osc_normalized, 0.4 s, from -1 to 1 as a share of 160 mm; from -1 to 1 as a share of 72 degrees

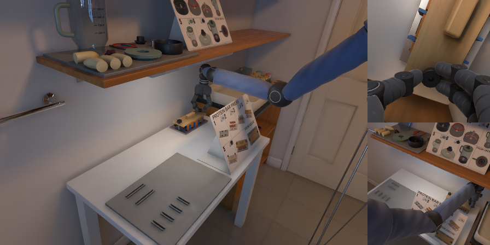R 835 -708 83, 2 0 -100, 100 1 2, 18, tips 0 -20 176, 15 19 177, -15 22 178. Base. Camera 523 737 732, 25 -85 -46, -95 -31 6

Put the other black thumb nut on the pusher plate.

[0.015, 0.013, -0.002, 0.010, 0.000, -0.634, 0.96, 0.000, 0.000, 0.000, 0.000, 0.000, 0.000, 0.000, 0.000, 0.000, 0.000, 0.000, 0.000]
